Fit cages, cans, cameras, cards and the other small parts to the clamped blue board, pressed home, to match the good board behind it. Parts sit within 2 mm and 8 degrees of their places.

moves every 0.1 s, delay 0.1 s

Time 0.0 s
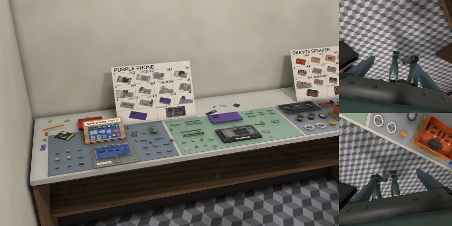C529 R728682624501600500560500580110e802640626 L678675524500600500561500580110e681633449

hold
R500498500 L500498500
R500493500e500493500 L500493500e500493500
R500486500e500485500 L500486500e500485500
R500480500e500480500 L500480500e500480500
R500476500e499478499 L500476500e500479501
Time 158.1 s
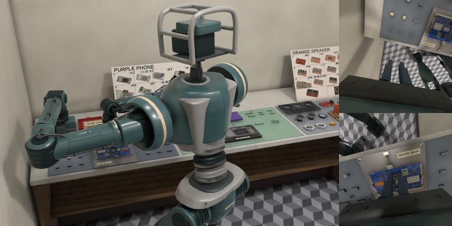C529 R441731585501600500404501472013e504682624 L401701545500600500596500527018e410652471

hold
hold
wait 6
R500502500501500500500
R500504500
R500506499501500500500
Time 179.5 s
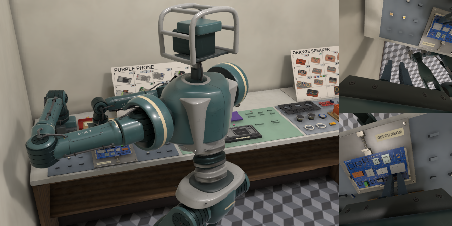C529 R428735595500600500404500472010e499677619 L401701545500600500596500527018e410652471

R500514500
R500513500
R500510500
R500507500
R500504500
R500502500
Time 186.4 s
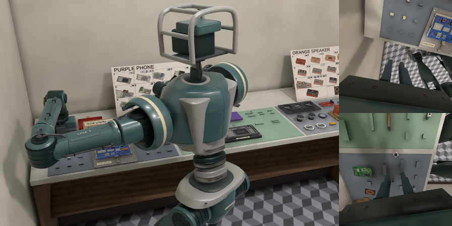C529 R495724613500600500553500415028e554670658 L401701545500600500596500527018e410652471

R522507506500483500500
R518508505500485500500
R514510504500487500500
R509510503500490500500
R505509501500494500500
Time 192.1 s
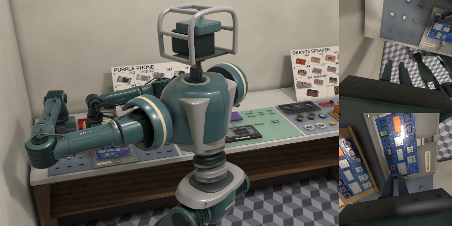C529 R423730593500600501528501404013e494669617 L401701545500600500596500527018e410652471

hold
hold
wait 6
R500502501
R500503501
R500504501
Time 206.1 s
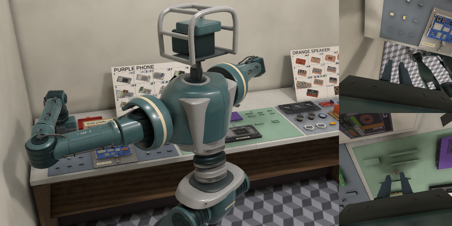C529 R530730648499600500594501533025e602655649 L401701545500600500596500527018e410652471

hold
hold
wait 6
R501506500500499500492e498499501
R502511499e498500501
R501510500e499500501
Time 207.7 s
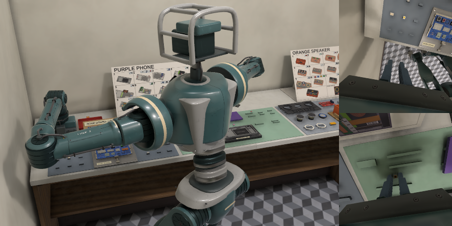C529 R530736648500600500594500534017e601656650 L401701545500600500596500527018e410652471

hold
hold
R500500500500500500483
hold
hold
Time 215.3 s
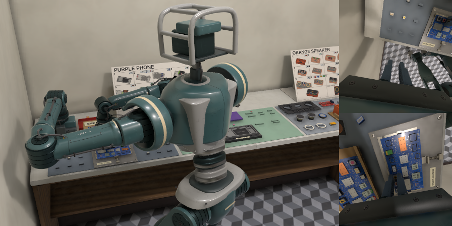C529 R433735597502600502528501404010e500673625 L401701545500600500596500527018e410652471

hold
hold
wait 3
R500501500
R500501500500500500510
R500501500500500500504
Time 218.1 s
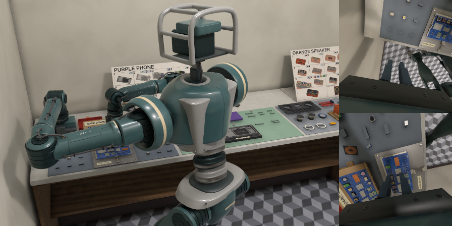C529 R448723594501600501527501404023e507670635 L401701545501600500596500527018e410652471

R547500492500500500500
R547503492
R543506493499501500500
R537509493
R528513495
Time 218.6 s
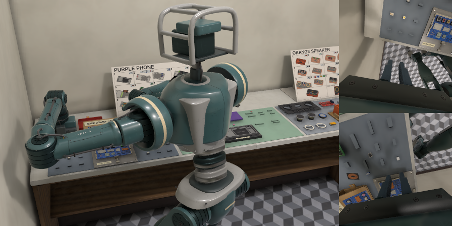C529 R473724590500600500526500404023e523675646 L401701545500600500596500527018e410652471

R519514496500500500500
R511514498
R504510499
R501506500
hold
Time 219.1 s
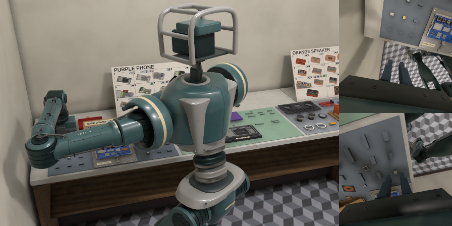C529 R479729589500600500526500404023e526678647 L401701545500600500596500527018e410652471

hold
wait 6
R501506500500499500492
R502512500500498500500
R502512500
R500508500
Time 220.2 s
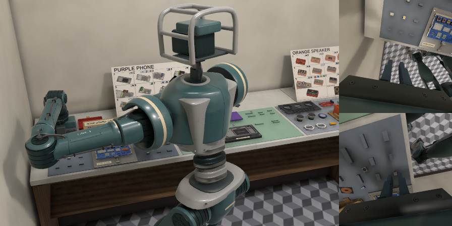C529 R479732589500600500528500404015e527679646 L401701545500600500596500527018e410652471

R500506500
R500506500
R500505500
R500503500
hold
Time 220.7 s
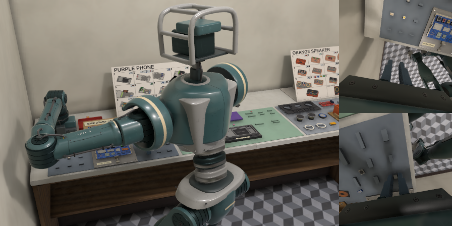C529 R479736589500600500528500404015e528681646 L401701545500600500596500527018e410652471

hold
R500500500500500500485
hold
hold
hold
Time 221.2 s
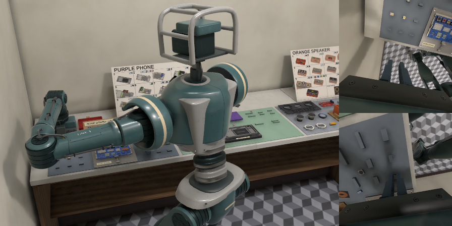C529 R479736589500600500528500404008e528681646 L401701545500600500596500527018e410652471

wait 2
R500498500
R500495500
R499489500
R497485500
R491483498
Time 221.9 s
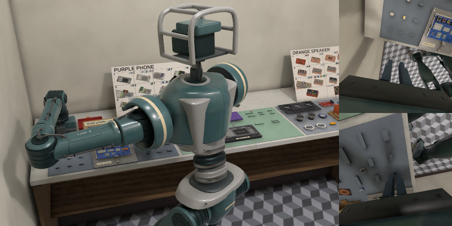C529 R479733589500600500528500404008e528680646 L401701545500600500596500527018e410652471

R483483497
R473486496
R466491496
R461495495
R459499494
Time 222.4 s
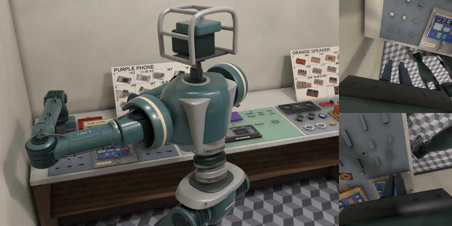C529 R466726587500600500528500404008e519676643 L401701545500600500596500527018e410652471

R461503494
R465506495
R474510497
R482512498
R491512499
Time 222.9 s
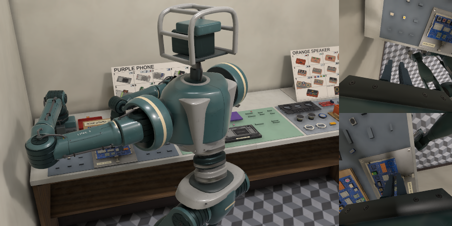C529 R449729585501600500528500404008e507674633 L401701545500600500596500527018e410652471

R497509500
R500505500
hold
hold
hold
R500500500
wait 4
R500501500
R500502500
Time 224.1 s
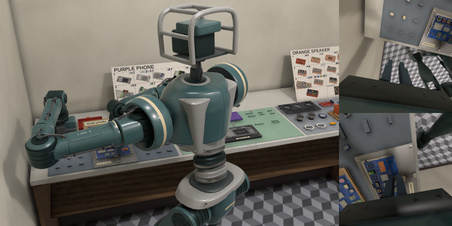C529 R447732585500600500528500404008e506676631 L401701545500600500596500527018e410652471

R500504500
R500505499
R500504499
R500503500
R500503500
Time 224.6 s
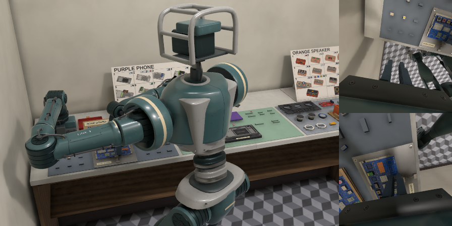C529 R447734584500600500528500404008e506677631 L401701545500600500596500527018e410652471

R500504500
R500505500
R500507500
R500509500
R500510500
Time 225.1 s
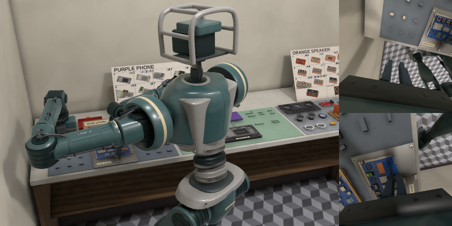C529 R447735584500600500528500404008e506677630 L401701545500600500596500527018e410652471

R500512501
R500513501
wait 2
R500510501
R500507500
R500504500
R500502500
hold
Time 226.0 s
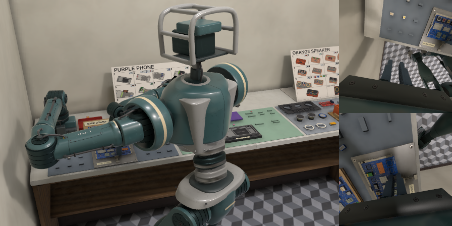C529 R447735584500600501528500404008e506677630 L401701545500600500596500527018e410652471

hold
R500501500
R500500500
R500499500
hold
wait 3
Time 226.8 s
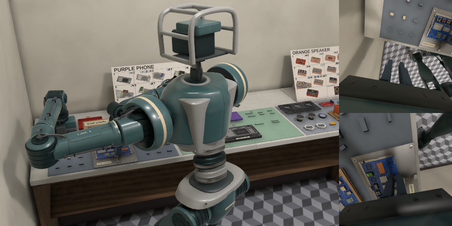C529 R447734584500600500528500404008e506677631 L401701545500600500596500527018e410652471

hold
hold
R500499500
R500497500
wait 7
R500498500
R500497500500500501500
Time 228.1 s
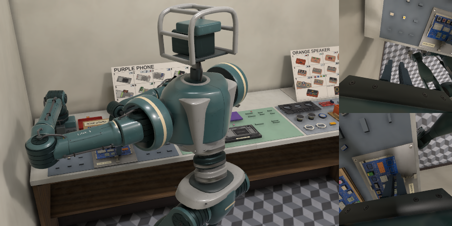C529 R447734584500600500528500404008e506676631 L401701545500600500596500527018e410652471

R500499500
R500503500
R500504500
R500503500
R500503500
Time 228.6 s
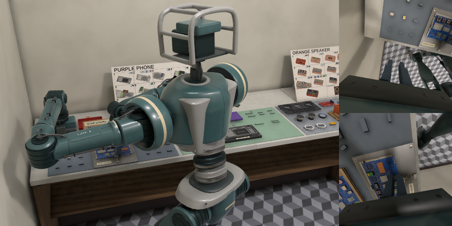C529 R447734584499600500528501404008e506677631 L401701545500600500596500527018e410652471

R500504500
R500505500
R500508500
R500510500
R500512500
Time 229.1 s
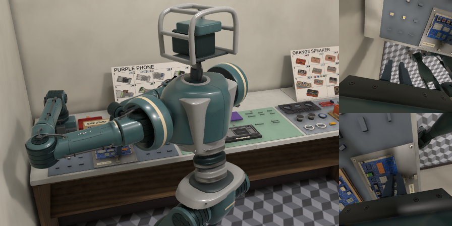C529 R447735584499600501528501404008e506677631 L401701545500600500596500527018e410652471

R500514500
R500515500
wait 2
R500512500
R500508500
R500505500
R500503500
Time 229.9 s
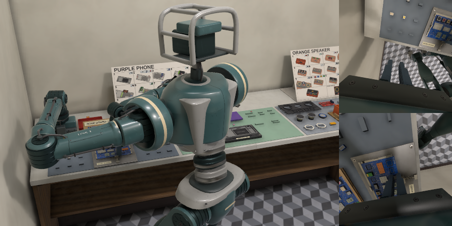C529 R447735584499600501528501404008e506677631 L401701545500600500596500527018e410652471

R500502500
hold
hold
R500501500
R500499500e501503499
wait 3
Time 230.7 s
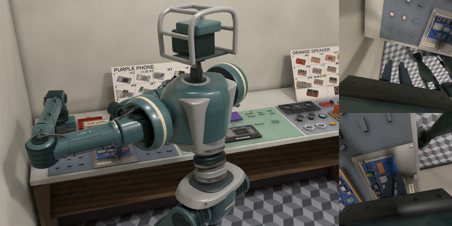C529 R447734584499600500528501404008e507678631 L401701545500600500596500527018e410652471

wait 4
R500499500
R500497500
hold
hold
hold
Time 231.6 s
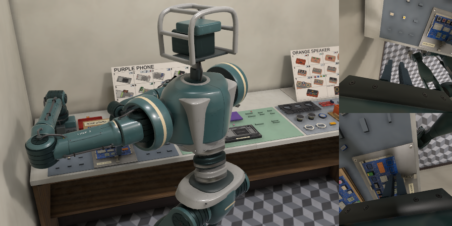C529 R447734584499600500528501404008e506677631 L401701545500600500596500527018e410652471

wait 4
R500498500
R500497500500500501500
R500499500
R500503501
R500504500
R500503500
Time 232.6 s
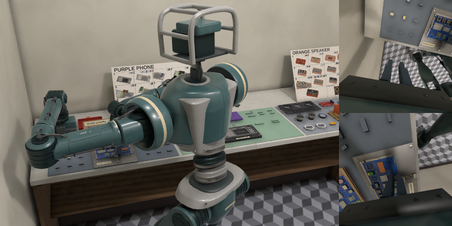C529 R447733584498600500528501404008e507677631 L401701545500600500596500527018e410652471

R500503500
hold
hold
R500501500
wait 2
R500501500500500500510
R500501500500500500505
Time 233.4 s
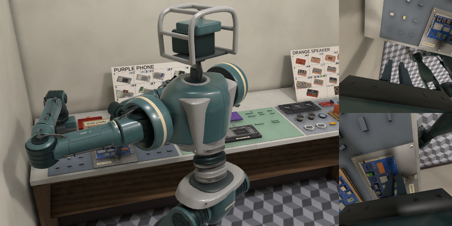C529 R447734584498600500528501404008e507678631 L401701545500600500596500527018e410652471

hold
hold
hold
hold
R500497500
R500495500
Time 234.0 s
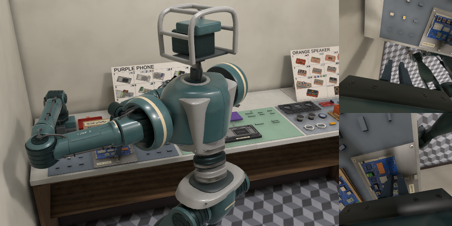C529 R447735584498600500528501404013e507678631 L401701545500600500596500527018e410652471

R500496500500500499500
R500499500501500498500
hold
hold
hold
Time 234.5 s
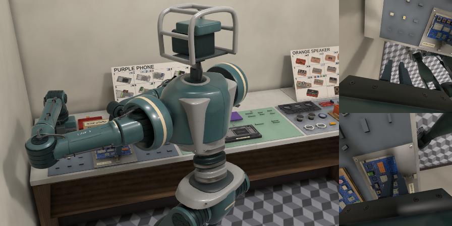C529 R447733584500600501528501404013e506677630 L401701545500600500596500527018e410652471

R500500500500500500487
hold
hold
hold
R500501500
R500503500
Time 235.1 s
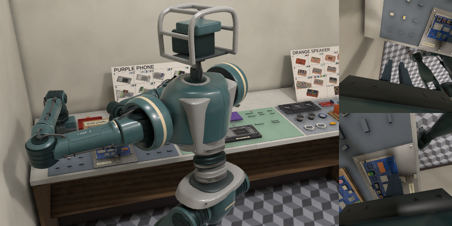C529 R447733584500600501528501404000e506677630 L401701545500600500596500527018e410652471

R500505500
R500507500
R500509500
R500511500
R500513500
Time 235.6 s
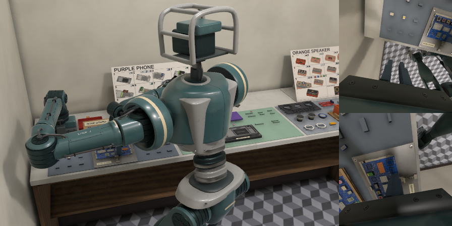C529 R447734584500600501528501404000e506677630 L401701545500600500596500527018e410652471

R500514500
R500515501
hold
R500513501
R500510500
R500505500
R500501500
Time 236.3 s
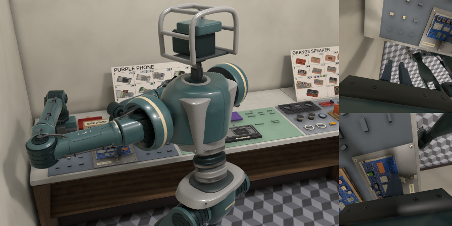C529 R447734584500600501528501404000e506677630 L401701545500600500596500527018e410652471

R500498500500500500512
hold
hold
hold
hold
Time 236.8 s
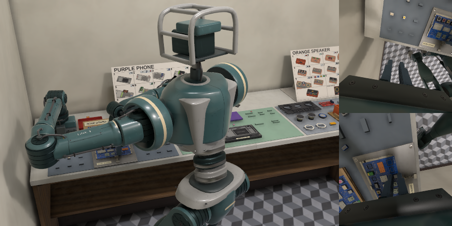C529 R447734584500600502528501404012e506677630 L401701545500600500596500527018e410652471

hold
R500501500
R500504500
R500504500
R500502500
hold
R500501500500500500488
hold
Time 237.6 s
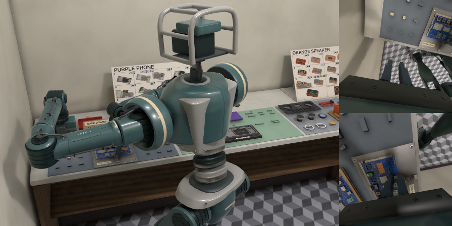C529 R447735584500600501528501404012e506677630 L401701545500600500596500527018e410652471

hold
hold
hold
hold
hold
hold
R500500500
hold
R500499500
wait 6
R500501500
R500501500500500500510
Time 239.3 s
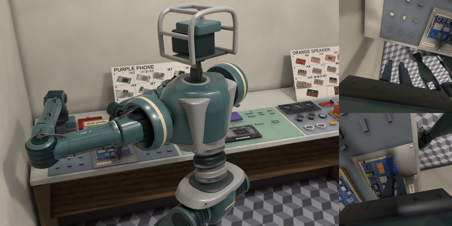C529 R447734584500600501528501404008e506677630 L401701545500600500596500527018e410652471

R500501500500500500505
hold
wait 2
R500499500
R500498500
hold
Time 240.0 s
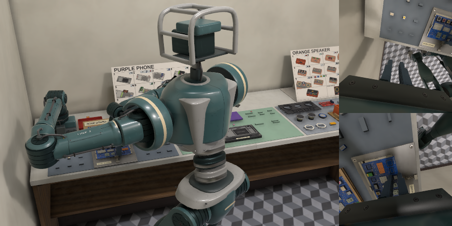C529 R447735584500600501528501404013e506677630 L401701545500600500596500527018e410652471

hold
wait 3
R500497500
R500494501
R502489504500499500500
R506486507500498500513
